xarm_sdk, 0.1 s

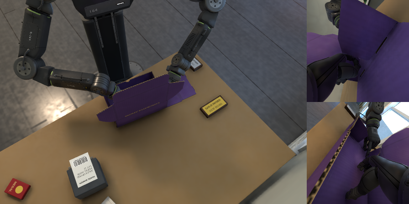R 447 -49 14, 21 -4 -98, 26 96 1, 69, tips 11 -2 105, 16 81 106, 3 79 105, -11 81 102, -23 81 90. L 485 110 8, 54 -19 -82, -18 93 -32, 0, tips 27 -66 80, 22 -89 103, 4 -34 53, -9 -31 49, -19 -32 45. Base. Camera 970 -151 1038, -43 19 -88, 38 92 1
right.set_servo_cartesian([447.3, -49.2, 14.5, 179.2, 12.2, 164.6])
right.set_gripper_position(727)
right.move_thumb(11.4, -1.8, 104.8)
right.move_index(16.3, 80.6, 105.7)
right.move_middle(3.3, 78.9, 105.5)
right.move_ring(-10.7, 81.3, 102.1)
right.move_little(-23.2, 80.6, 89.5)
left.set_servo_cartesian([485.4, 110.5, 7.6, -158.5, 27.9, -158.8])
left.set_gripper_position(0)
left.move_thumb(27.3, -65.6, 79.7)
left.move_index(22.0, -89.0, 103.3)
left.move_middle(4.2, -33.5, 53.5)
left.move_ring(-8.6, -31.4, 49.2)
left.move_little(-18.7, -31.7, 45.4)
base.move(0.0, 0.0, 0.0)

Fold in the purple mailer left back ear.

right.set_servo_cartesian([448.5, -50.8, 4.0, 180.0, 12.2, 164.6])
right.set_gripper_position(574)
right.move_thumb(13.1, 5.8, 105.8)
right.move_index(17.2, 77.2, 106.4)
right.move_middle(3.3, 78.7, 105.5)
right.move_ring(-10.7, 80.7, 102.0)
right.move_little(-23.1, 81.5, 88.8)
left.set_servo_cartesian([476.1, 134.2, 1.8, -160.0, 25.1, -166.0])
left.set_gripper_position(5)
left.move_thumb(27.8, -65.8, 79.8)
left.move_index(22.0, -88.0, 103.3)
left.move_middle(4.2, -33.6, 53.4)
left.move_ring(-8.7, -31.5, 49.2)
left.move_little(-18.5, -31.8, 45.4)
